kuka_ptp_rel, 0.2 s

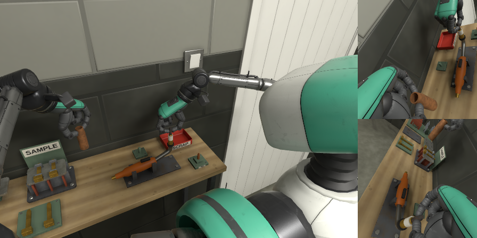R joints 103 23 -86 86 102 -61 -14, 519 69 152, 0 -1 -100, 26 97 -1, 0, tips 18 35 106, 19 56 108, 7 45 63, -10 42 56, -22 42 51. L joints -49 108 75 87 118 -74 -31, 528 350 242, 0 0 -100, -70 72 0, 8, tips 17 -31 108, 18 -63 109, 6 -45 63, -10 -43 56, -22 -42 51. Torso joints 227. Base. Camera -53 342 639, 73 -39 -56, -47 -88 1

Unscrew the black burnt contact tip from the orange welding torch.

R: PTP_REL {A1 -3.18, A2 -7.34, A3 5.23, A4 -13.98, A5 8.68, A6 -13.43, A7 -28.56}
L: GRIP(0.0)
